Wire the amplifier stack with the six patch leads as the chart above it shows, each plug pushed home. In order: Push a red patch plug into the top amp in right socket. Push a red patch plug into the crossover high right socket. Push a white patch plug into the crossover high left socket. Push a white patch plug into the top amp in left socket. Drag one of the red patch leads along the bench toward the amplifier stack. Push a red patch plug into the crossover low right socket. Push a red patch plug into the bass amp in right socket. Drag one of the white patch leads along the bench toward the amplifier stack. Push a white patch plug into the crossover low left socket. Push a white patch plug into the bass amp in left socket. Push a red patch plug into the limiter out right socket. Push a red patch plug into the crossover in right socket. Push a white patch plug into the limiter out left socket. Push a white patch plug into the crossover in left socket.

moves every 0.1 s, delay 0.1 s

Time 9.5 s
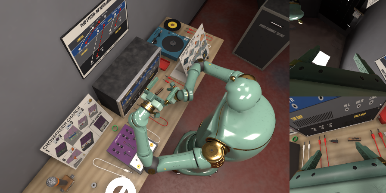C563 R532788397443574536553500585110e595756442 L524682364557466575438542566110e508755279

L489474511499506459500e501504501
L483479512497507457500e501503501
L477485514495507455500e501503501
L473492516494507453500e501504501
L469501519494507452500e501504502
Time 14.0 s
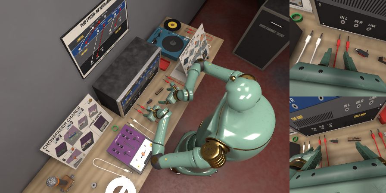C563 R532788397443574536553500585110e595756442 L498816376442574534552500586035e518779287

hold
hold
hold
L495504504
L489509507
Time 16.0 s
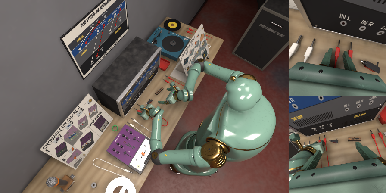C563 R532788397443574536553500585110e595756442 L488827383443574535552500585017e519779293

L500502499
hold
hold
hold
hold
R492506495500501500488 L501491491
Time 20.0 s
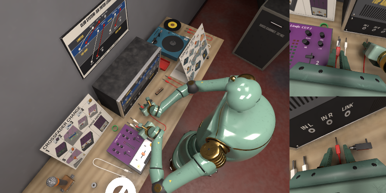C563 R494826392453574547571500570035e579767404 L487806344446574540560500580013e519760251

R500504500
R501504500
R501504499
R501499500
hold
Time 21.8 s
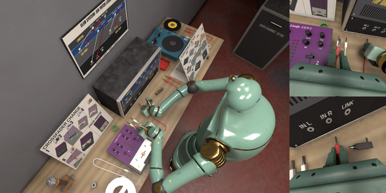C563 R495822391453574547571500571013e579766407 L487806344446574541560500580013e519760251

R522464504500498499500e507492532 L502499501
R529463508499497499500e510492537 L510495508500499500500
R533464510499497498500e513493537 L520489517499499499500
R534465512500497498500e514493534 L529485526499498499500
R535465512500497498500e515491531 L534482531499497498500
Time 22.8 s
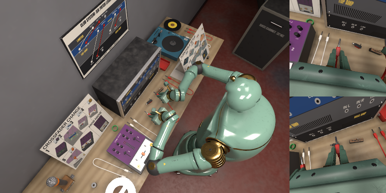C563 R527786401449577539561500579013e593754442 L511793367447577535556500583013e511766287

R536464511499497498500 L522488519499498499500
R536465511499497498500e519457525 L512493510
R533466510499497498500e521454523
R528472507500497498500
R521479505500498499500
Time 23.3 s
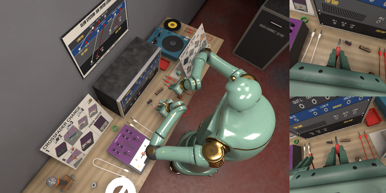C563 R546767407448578534555500583013e603735454 L519789374448578533554500584013e511764297

R512488503
L501500500
hold
hold
B500499500
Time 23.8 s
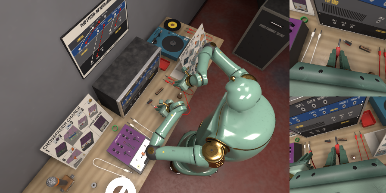C563 R549764408448579534555500584013e605731455 L519789374448578533554500584013e511764297

B500492501
B501479502
B502467502
B502461502
B501463502
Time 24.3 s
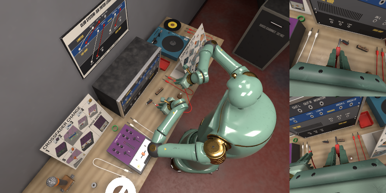C563 R554764416448579534554500584013e611731466 L524789382448578533553500585013e517764307

B501472502
B500486501
hold
hold
hold
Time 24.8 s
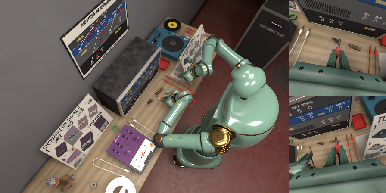C563 R558764424448579533554500584013e614731472 L529789389447578533553500585013e521764313

hold
hold
hold
hold
hold
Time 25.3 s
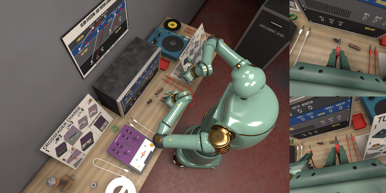C563 R558764424448579533554500584013e614731472 L529789390447578533553500585013e521764313

hold
R497500513 L500494511
R493501527501500501500 L499488524501500501500
R490502541501500502500 L499483537
R488503548501500502500e528534512 L498479544501500502500
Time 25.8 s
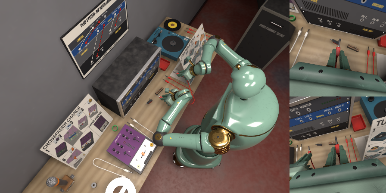C563 R555765434447578534554500584013e621738476 L528785399447578533553500585013e522761322

R487503551502500502500 L498476546501501502500
R486502552503500503500 L498476546502501502500
R486502552 L498476546502501502500
R487502549502499503500 L498477546502501502500
R490501540 L498479547502501502500
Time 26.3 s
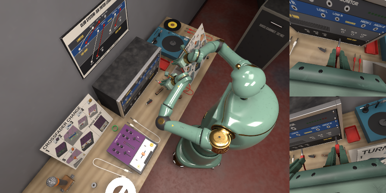C563 R548767458445576535554500584013e634751480 L526775421445576534553500585013e528753343

R493500530501500502500 L498484546502500502500
R496500516 L497506535
R499499505501500501500 L495530522501501502500
L494545511
L495547505
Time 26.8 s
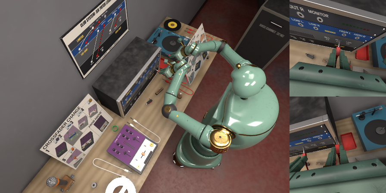C563 R546767469443574536553500585013e637752480 L524779440443574535553501585013e536755354

R500500499 L496541502
L497530501
L499516499
L500506499
hold
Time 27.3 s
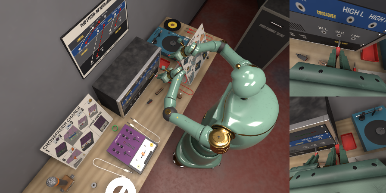C563 R545767469443574536553500585013e637752480 L523795441443574536554500584013e537761352

hold
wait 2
R501499499 L501499499
R501498499
hold
R500499499
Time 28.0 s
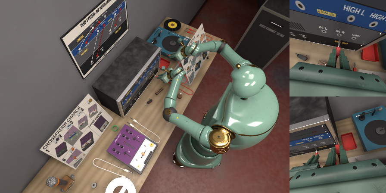C563 R545767469443574536553500585013e637752480 L523795441443574536554500584013e537761352

hold
hold
L498498500498500497500
L495498500496500493500
L493497501495500491500
L493497501494500491500
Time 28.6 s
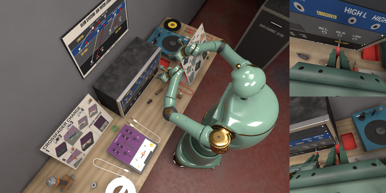C563 R545767469443574536553500585013e636752480 L520794441451581531554500584013e537759354

L492498503496500493500
L491499504498500497500
L491499505
L490499505
L490499505
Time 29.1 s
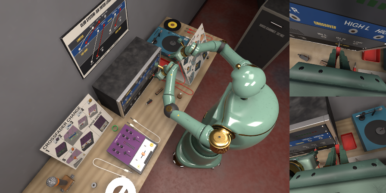C563 R546767469443574536553500585013e636752480 L517794444456585528554500584013e539756357

L488499506
L485501508
L486502507
L484502508
L484503508
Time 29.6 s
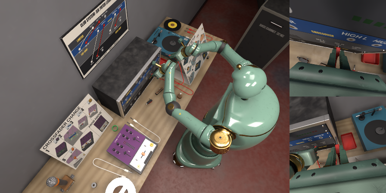C563 R546767468443574536553500585013e637752480 L513793446456585528554500584013e541753360

L488502505
hold
L491502503
hold
L492502503
L496502500
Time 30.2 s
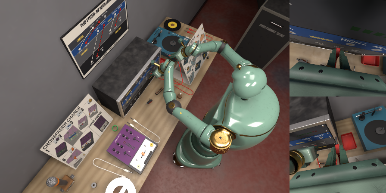C563 R546766468443574536553500585013e636752480 L512793447457586528554500584013e542753361

L500502498
L501502497
hold
hold
hold
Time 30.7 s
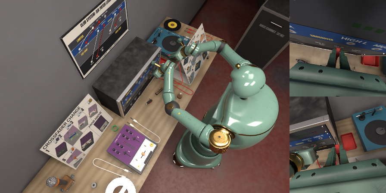C563 R545767469443574536553500585013e636752480 L512793447455584530554499584013e540754359

hold
L501502498499500500517
hold
L500500499
hold
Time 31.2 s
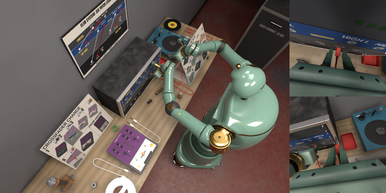C563 R545767469443574536553500585013e636752480 L512794446455584529554500584030e540754359

hold
hold
R497504492 L506490495
R492509484 L511480488e489495491
R488514475 L511479476
R484516470 L509483464501500500503
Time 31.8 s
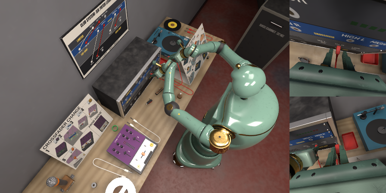C563 R543769465443574536553500585013e632754478 L515789443455584529554500584030e536753355

R481517471 L504491456
R479516476 L500498451500499501500
R481510489 L499501450500499502500
R484504500 L499502450500500501500
R491500503 L498501449500500501500
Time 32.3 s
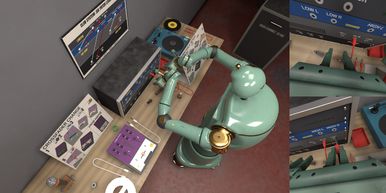C563 R532777454444574536554500584013e621758472 L516785416453582531554500584033e524759333

L498501449501500501500
L499501449
L499502450500499501503
L498502450500499501500
L498502449500500501500
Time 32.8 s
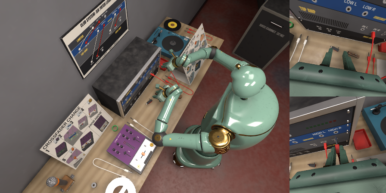C563 R532777455443574536553500585013e621758472 L516786393450581532554500584036e520761307

L498501449500500501500
L499501451501500501500
L499501460
L499500471500500501500
L499501484
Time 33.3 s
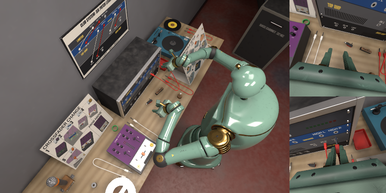C563 R532777454443574536553500585013e621758472 L515786369449579534555499584036e522759283

hold
hold
L501499500
R500499500
R497499504
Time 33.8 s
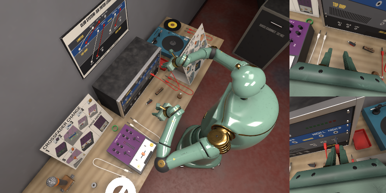C563 R531777455443574536553500585013e621758472 L515786366449579534555500584036e523759281

R493500508
R491500509
R491500508
R490500506
R490500507
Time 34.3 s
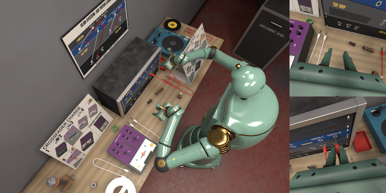C563 R527777459443574536553500585013e619758471 L515786366449579534555500584036e523759281

R490500507
R489500508
R489501508
R488501509
R488501508
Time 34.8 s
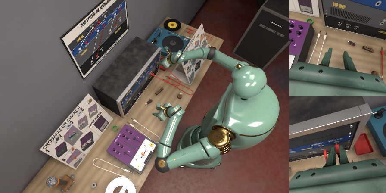C563 R522777461444575535553500585013e617757469 L516786366448579534555500584036e523759281

R491501506
R492501506
hold
hold
hold
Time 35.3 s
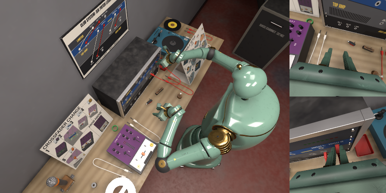C563 R522777462444575535553500585013e616757469 L516786366448579534555500584036e523759281

R497501503
R502501500
R502501499
hold
hold
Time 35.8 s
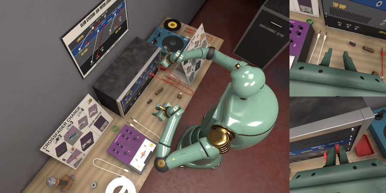C563 R522777461443574536553500585013e617758470 L515786366449579534555500584036e523759281

hold
R501500499500500500517
hold
hold
hold
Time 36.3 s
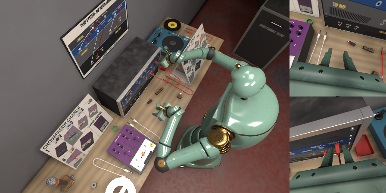C563 R522777461443574536553500585030e617758470 L515786366449579534555500584036e523759281

hold
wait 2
R508491494
R515484487
R518486474499500499500
R517495462499501498503
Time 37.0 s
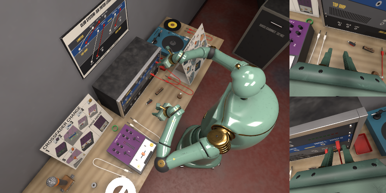C563 R527773456443574535553500585030e618756470 L515786366449579534555500584036e523759281

R513506455
R509514452499500498500
R509517451498500498500
R509517451499501498500
R509517450499501498500
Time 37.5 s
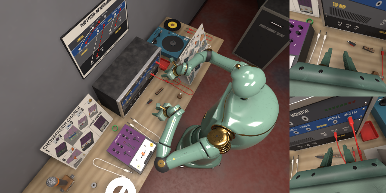C563 R533779431446576535554500584033e609759463 L515786366449579534555500584036e523759281

R508517451499500498503
R508517452499500498500
R508517453499500498500
R507513461
R505509472499500499500
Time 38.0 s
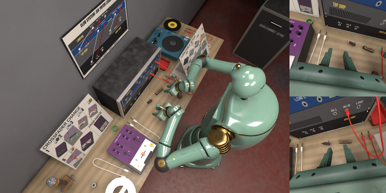C563 R537788407448578535555499584036e598760451 L515786366449579534555500584036e523759281

R503505485
hold
hold
hold
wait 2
B500505500
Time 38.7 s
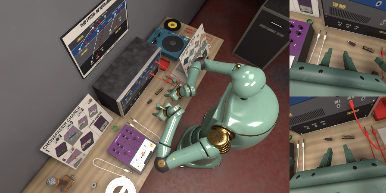C563 R538789403448579534555500584036e597760449 L515786366449579534555500584036e523759281

B500514500
L499500498 B500525500
B500534500
B500541500
B500547500
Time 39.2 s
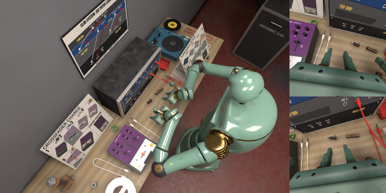C563 R532789393448579534554500584036e589760436 L509786356449579534555500584036e515759269

B501550500
B501550500
B500549500
B500545500
B500538500
